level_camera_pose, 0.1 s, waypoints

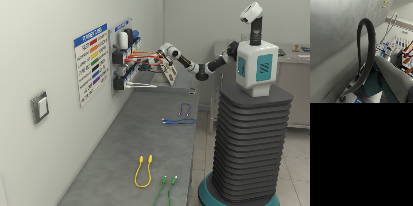R -88 629 2036, -87 41 26, -17 25 -95, 16, tips 16 25 124, 15 69 125, 7 43 68, -10 41 59, -22 40 54. Base. Camera 1668, 0 40 92, 100 0 0
R478657759413541526483525405016t500500500i500500500m500500500r500500500l500500500 B500500500

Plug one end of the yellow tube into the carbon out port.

R480653758413541526484526405017t499500501i501499499m499500504r500500501l500500502
